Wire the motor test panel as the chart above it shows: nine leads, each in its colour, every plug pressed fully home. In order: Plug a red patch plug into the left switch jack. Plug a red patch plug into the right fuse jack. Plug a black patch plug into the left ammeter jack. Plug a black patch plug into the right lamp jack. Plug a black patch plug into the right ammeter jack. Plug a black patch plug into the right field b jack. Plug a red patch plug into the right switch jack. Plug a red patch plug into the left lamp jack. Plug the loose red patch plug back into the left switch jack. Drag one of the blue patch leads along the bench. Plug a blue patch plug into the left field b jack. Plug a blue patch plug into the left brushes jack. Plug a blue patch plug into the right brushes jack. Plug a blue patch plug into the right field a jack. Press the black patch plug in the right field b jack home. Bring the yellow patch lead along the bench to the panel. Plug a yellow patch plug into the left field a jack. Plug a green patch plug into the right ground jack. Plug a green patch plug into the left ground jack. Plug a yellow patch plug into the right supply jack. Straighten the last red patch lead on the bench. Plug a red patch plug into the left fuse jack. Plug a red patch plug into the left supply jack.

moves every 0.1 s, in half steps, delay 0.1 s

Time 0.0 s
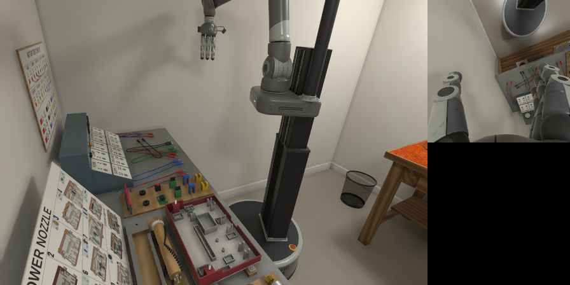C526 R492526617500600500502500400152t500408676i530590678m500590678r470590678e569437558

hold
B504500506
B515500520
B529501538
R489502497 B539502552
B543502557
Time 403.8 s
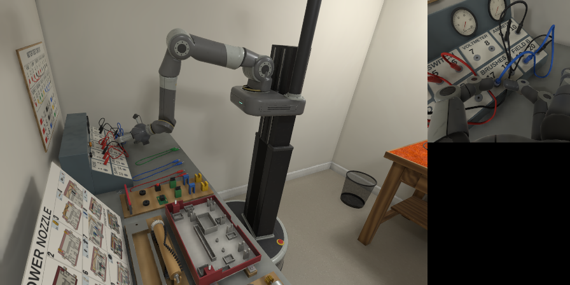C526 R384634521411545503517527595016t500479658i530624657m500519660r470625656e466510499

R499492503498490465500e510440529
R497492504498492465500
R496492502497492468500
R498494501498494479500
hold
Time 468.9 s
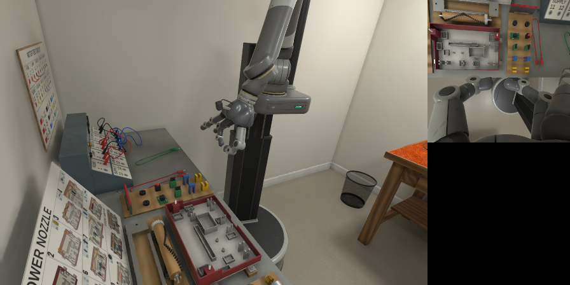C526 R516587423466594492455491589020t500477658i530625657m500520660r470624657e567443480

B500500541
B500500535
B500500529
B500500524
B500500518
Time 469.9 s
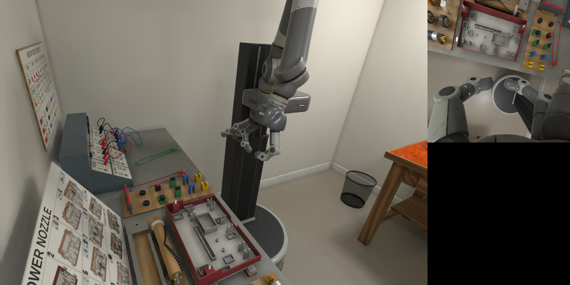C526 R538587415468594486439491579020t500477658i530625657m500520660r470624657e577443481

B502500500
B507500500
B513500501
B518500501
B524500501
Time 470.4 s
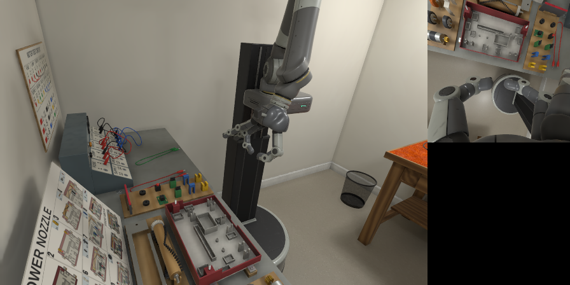C526 R540587411468594486439491579020t500477658i530625657m500520660r470624657e579443478

B530500501
B536500502
B541500502
B545500502
B550500502
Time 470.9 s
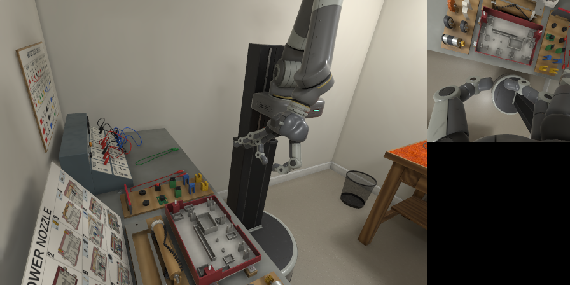C526 R549587394468594486439491579020t500477658i530625657m500520660r470624657e587443462

B554500502
B558500502
B561500503
B565500503
B567500503
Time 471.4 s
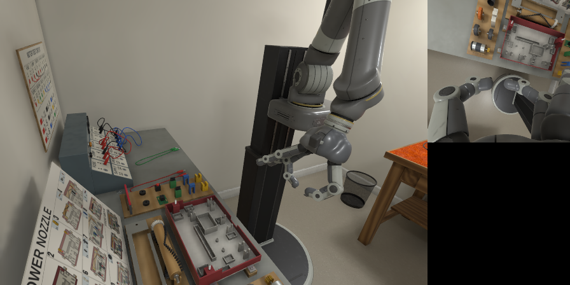C526 R564587365468594485438491578020t500477658i530625657m500520660r470624657e601443435

B569500503
B570500503
B572500504
B572501504
B571501503
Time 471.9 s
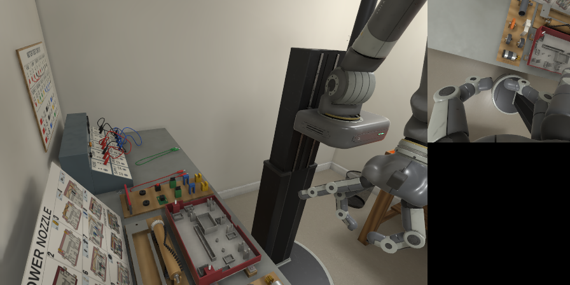C526 R583587330468594485437491577020t500477658i530625657m500520660r470624657e619443400

B571500501
B571500501
B569500503
B567500503
B564500503
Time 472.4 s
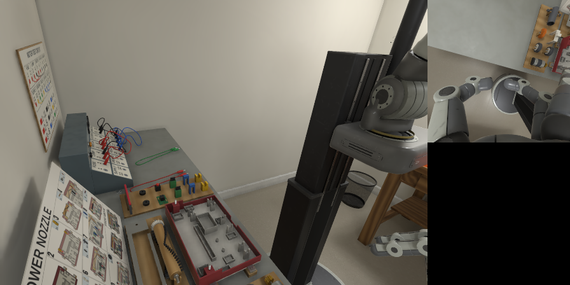C526 R603587294469594485436491577020t500477658i530625657m500520660r470624657e638443365

B561500503
B558500503
B554500502
B550500502
B546500502
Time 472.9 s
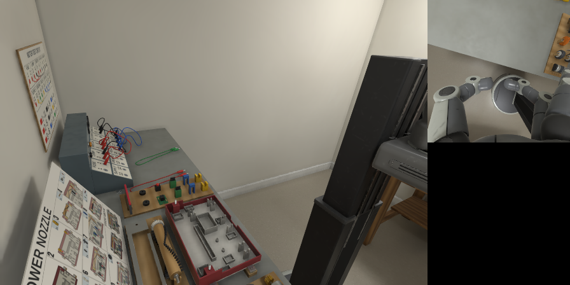C526 R619587265469594485436491576020t500477658i530625657m500520660r470624657e654443336

B541500502
B536500502
B530500501
B525500501
B519500501
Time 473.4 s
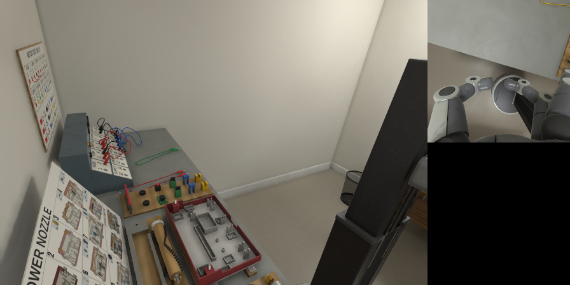C526 R630587247469594485435491576020t500477658i530625657m500520660r470624657e665443317

B513500501
B507500500
hold
hold
hold
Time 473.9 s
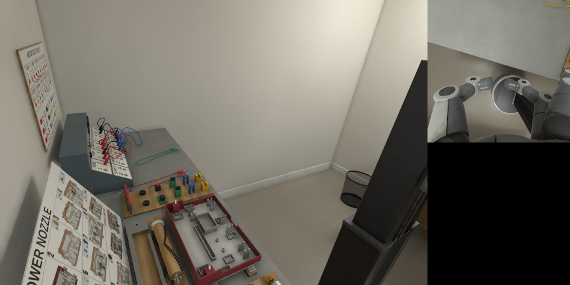C526 R632587243469594484435491575020t500477658i530625657m500520660r470624657e668443311

hold
R473512496502500499500
R443522493504500498500
R421532491510502493500e458524454
R410536492517504489500e447534444
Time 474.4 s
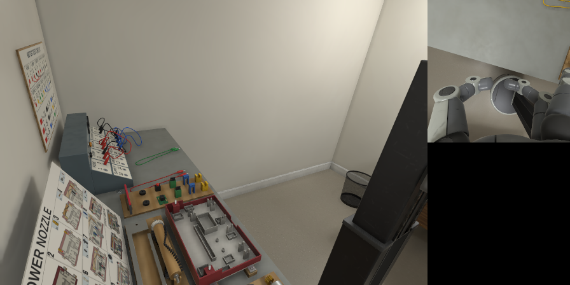C526 R624591242470594487435490575020t500477658i530625657m500520660r470624657e665445308

R403538491519506488500
R401538490517504489500
R402536492515504490500
R402536492513504491500
R403536491510502493500
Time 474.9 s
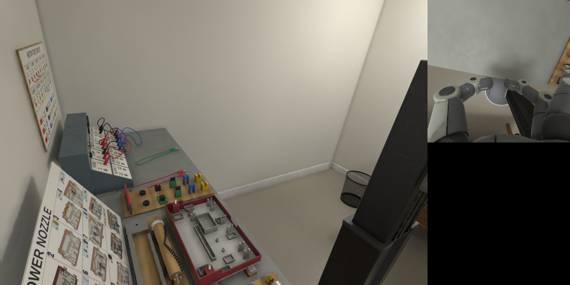C526 R597601240480598504437484576020t500477658i530625657m500520660r470624657e646456293

R402536492507502496500
R402536492e434552480
R402536494
R402536494496500502500
R403536491493500504500
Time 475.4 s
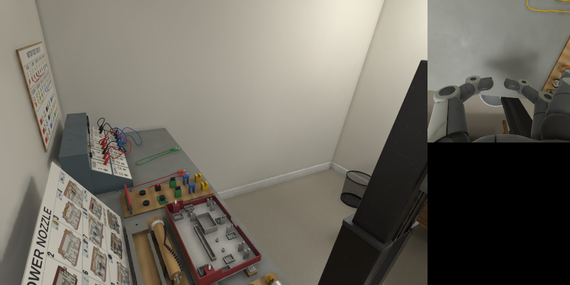C526 R570612238483598510438482576020t500477658i530625657m500520660r470624657e627472285

R403536491492500506500
R402534494488500508500
R404534493485498510500
R404536493483498511500e446540517
R404536493481496512500e443542520
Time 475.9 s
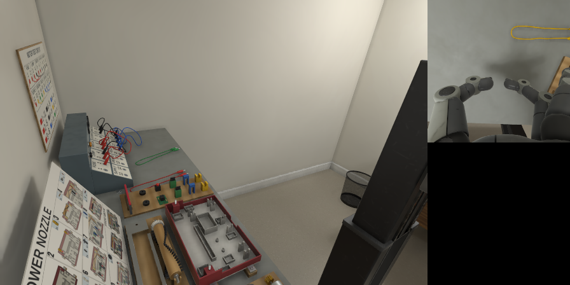C526 R543622235478598501438485577020t500477658i530625657m500520660r470624657e612486284

R407536494480496514500e448542522
R420534494480498514500e456540520
R435530495483498511500
R453526495
R467524497
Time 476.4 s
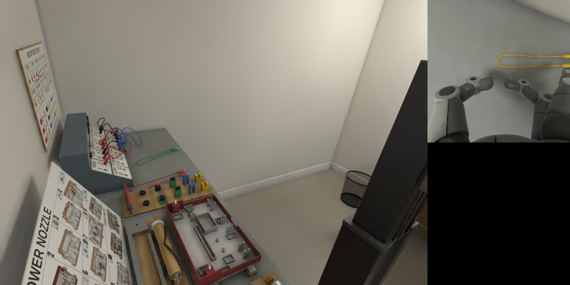C526 R520632234469594486437491577020t500477658i530625657m500520660r470624657e598498290

R485514497
hold
hold
R502500499498500501500
hold
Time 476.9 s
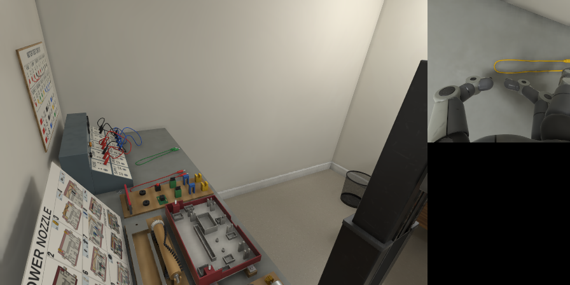C526 R517634233468594485437491577020t500477658i530625657m500520660r470624657e595503291

hold
hold
hold
R502498499
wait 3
R490522489500502500500
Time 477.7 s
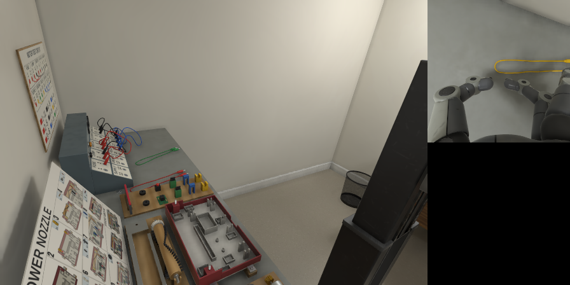C526 R517634233468594485437491577020t500477658i530625657m500520660r470624657e595503291

R477544478500504500500
R474556475500504500500
R475550477501504502500
R486540487
R495530496
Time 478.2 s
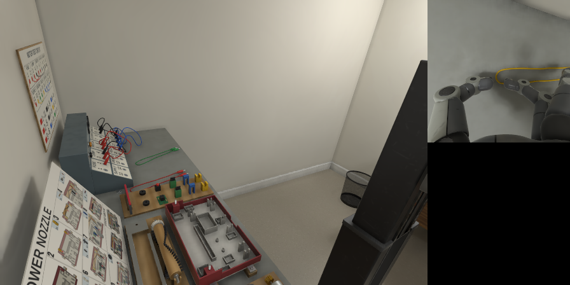C526 R512645228468594487440491579020t500477658i530625657m500520660r470624657e593519287

R500524500498500501500
R500518500
R500512500
R500508500
hold
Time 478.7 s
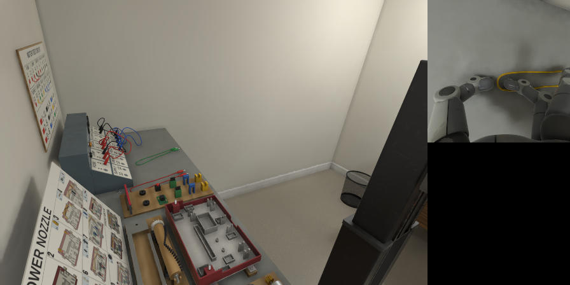C526 R511651227468594486440491580019t500478657i530625657m500520660r470624657e593525287

hold
Rt500502501m500496500
Rt500503501m500495500
Rt500503501m500495500
Rt500503501m500495500
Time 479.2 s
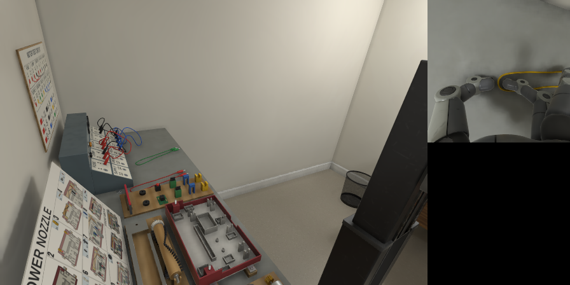C526 R512651227468594486440492580014t500480657i530625657m500517660r470624657e593525287

Rt500503501m500495500
Rt500503501m500495500
Rt500503500m500495500
Rt500504500m500495500
Rm500496500
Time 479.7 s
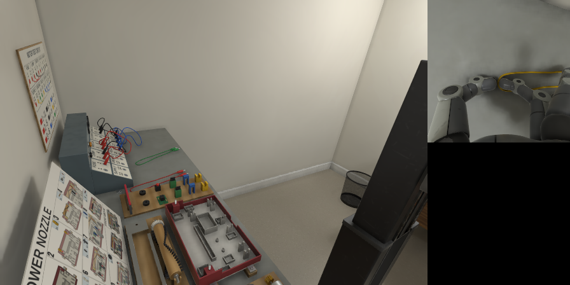C526 R511651227468594486440492580003t500484657i530625657m500510660r470624657e593525287

Rt500504501
Rt500504501
R499496503m500495500
R499488503t500504501
R501480502t500505500
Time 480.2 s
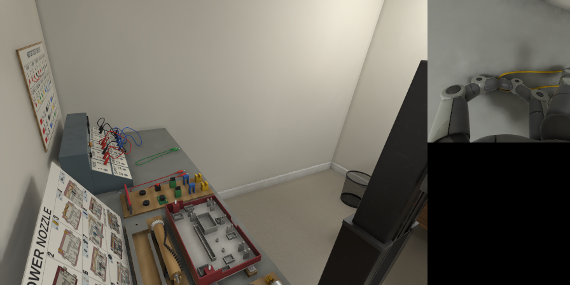C526 R511651227468594486440491580000t500488658i530625657m500507661r470624657e593525287

R503476501
R500474500t500506499
R498468501t500502498m500496497
R498444505t500504497i500498502m500492495r500498502
R497416513t500506495i500494505m500488492r500493506
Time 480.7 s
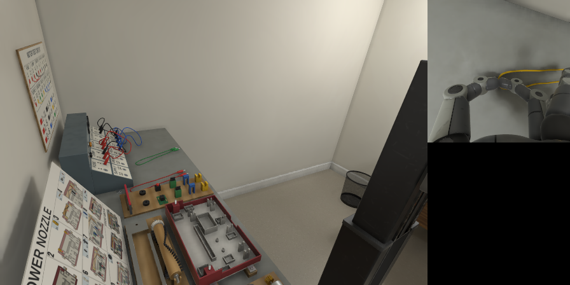C526 R511643228468594486440491580000t500490660i530625657m500508663r470624657e593519287

R502402521t500508495i500493506m500486491
R509400527i500493506r500492506e509406531
R514398531i500492506r500492506
R517398534i500492506r500492506
R524400530i500492506r500492505
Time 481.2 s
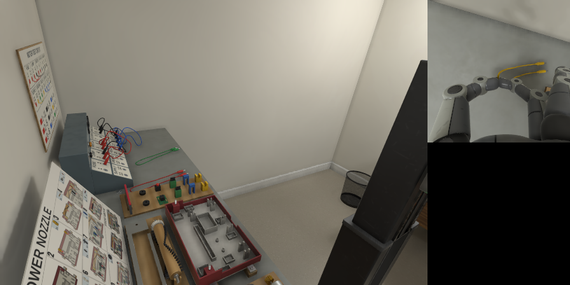C526 R513616235467593486440491580000t500490659i530615665m500507662r470614666e596494294

R531404529i500492505r500492505
R539406527r500492505
R547410526i500497502r500492505
R557414523i500495502r500492504
R564420519i500495503r500495502e556430534
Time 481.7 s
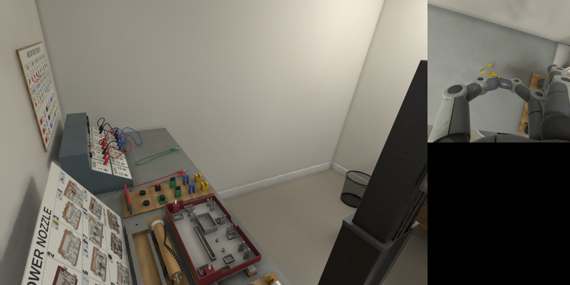C526 R524590242467593485440491580000t500490659i530606671m500507662r470602673e608470302

R571426515i500496502r500497501e558436533
R572436513i500495502r500496501e558444529
R563452508i500497501
R548468507i500497501r500497501
R526486502i500496502
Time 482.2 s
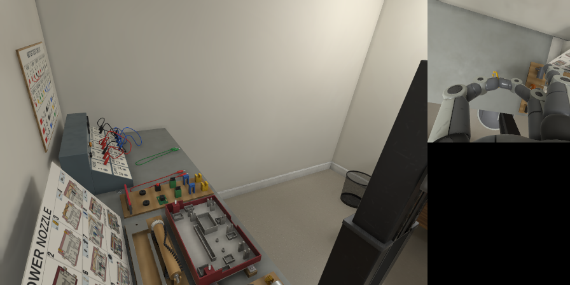C526 R542572246467593485440491580000t500490659i530598675m500507662r470595676e623453311

R509496500
hold
hold
hold
hold
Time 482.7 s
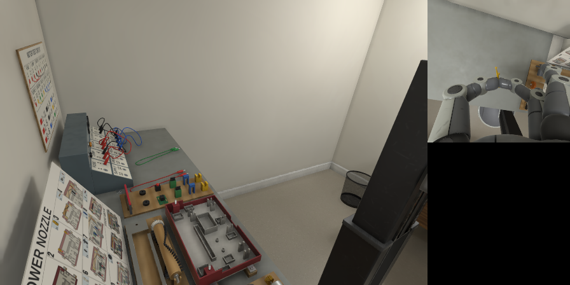C526 R544571246468594486440491580000t500490659i530595676m500507662r470594676e626451312

hold
hold
hold
hold
hold
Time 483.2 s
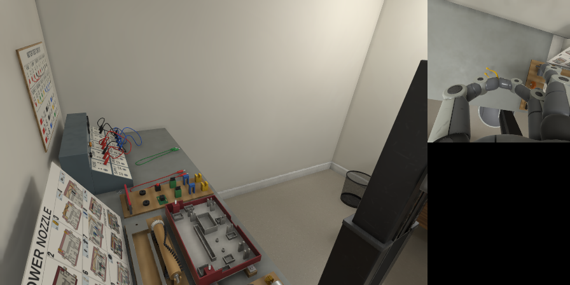C526 R544571246468594486440491580000t500490659i530595677m500507662r470594676e626451312

hold
hold
hold
hold
hold
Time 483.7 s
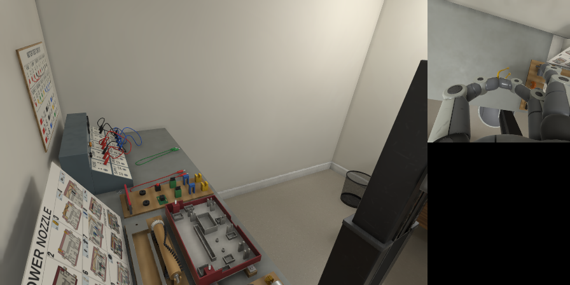C526 R544571246468594486440491580000t500490659i530595677m500507662r470594676e626451312

hold
hold
hold
hold
hold
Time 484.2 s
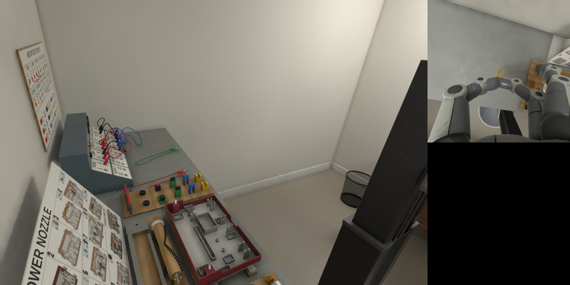C526 R544571246468594486440491580000t500490659i530595677m500507662r470594676e626451312

hold
hold
hold
hold
hold
